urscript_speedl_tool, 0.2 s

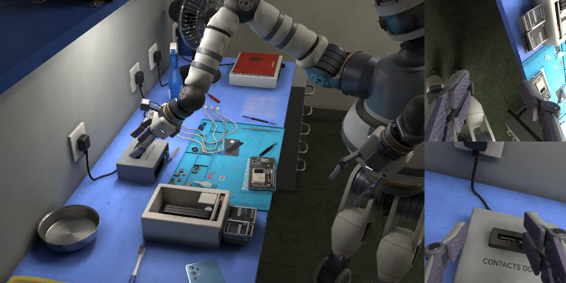R -217 705 1139, -70 70 16, 6 -16 99, 66. L 287 605 808, -38 88 27, -70 -47 54, 60. Camera 1576, 0 52 85, 100 1 0

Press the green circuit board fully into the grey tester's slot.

speedl(in_tool([0.007, 0.001, 0.012, 0.00, 0.00, 0.00]), a=5) # right
rq_move(115) # right
speedl(in_tool([0.000, 0.000, 0.000, 0.00, 0.00, 0.00]), a=5) # left
rq_move(126) # left
